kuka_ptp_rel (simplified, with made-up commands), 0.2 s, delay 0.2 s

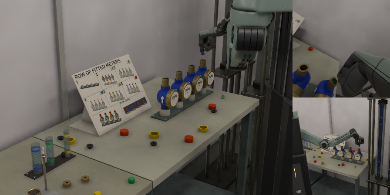R joints 106 55 61 36 -86 -42, 8 -766 239, 13 -11 -98, 56 -81 17, 0, tips 28 53 97, 23 57 149, 8 53 90, -14 48 80. Torso joints 650. Base. Camera 752 1593 941, -17 -92 -37, -98 18 0

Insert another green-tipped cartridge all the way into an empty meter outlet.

PTP_REL {A1 0.67, A2 -0.93, A3 0.42, A4 2.50, A5 1.16, A6 -0.49}
SET_index({index_x -0.1, index_y 1.0, index_z 1.0})
